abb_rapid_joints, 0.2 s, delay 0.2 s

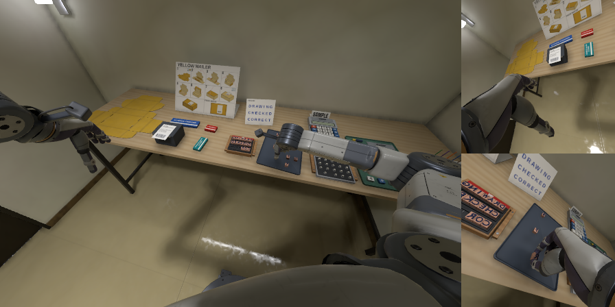R joints 54 64 -66 114 -144 84 -95, 535 -351 57, 0 0 -100, 81 -58 0, 4, tips 15 33 124, 16 60 125, 6 44 70, -10 40 62, -21 40 56. L joints 65 57 -42 121 61 -97 49, 517 260 257, 0 0 -100, -100 0 0, 96, tips 15 12 123, 21 -106 124, 4 -106 125, -13 -107 122, -28 -104 102. Torso joints 641. Base. Camera 126 -21 573, 66 -18 -73, -26 -96 0
T_ROB_R: MoveAbsJ [53.9,64.0,-66.0,113.7,-144.3,83.5,-94.9], vmax, fine, tool0;
T_ROB_R: g_MoveTo 4.0;
T_ROB_R: Set_thumb [15.1,32.9,124.0];
T_ROB_R: Set_index [16.0,60.0,125.4];
T_ROB_R: Set_middle [6.2,44.0,70.4];
T_ROB_R: Set_ring [-10.0,40.3,62.4];
T_ROB_R: Set_little [-21.2,39.7,56.5];
T_ROB_L: MoveAbsJ [65.2,57.0,-41.8,121.4,60.9,-97.5,48.8], vmax, fine, tool0;
T_ROB_L: g_MoveTo 96.0;
T_ROB_L: Set_thumb [15.0,12.0,123.1];
T_ROB_L: Set_index [21.1,-105.6,124.2];
T_ROB_L: Set_middle [4.0,-106.2,125.3];
T_ROB_L: Set_ring [-12.6,-106.9,121.5];
T_ROB_L: Set_little [-28.2,-104.4,102.2];
Set_torso [640.6];
Set_base [0.0,0.0,0.0];

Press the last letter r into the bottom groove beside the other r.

T_ROB_R: MoveAbsJ [59.8,49.8,-66.9,104.9,-145.2,89.0,-97.8], vmax, fine, tool0;
T_ROB_R: g_MoveTo 0.0;
T_ROB_R: Set_thumb [17.0,49.6,119.1];
T_ROB_R: Set_index [18.6,43.0,119.3];
T_ROB_R: Set_middle [6.2,44.0,66.4];
T_ROB_R: Set_ring [-10.0,40.4,58.5];
T_ROB_R: Set_little [-21.0,40.3,53.5];
T_ROB_L: MoveAbsJ [65.2,57.1,-41.7,121.4,60.9,-97.5,48.8], vmax, fine, tool0;
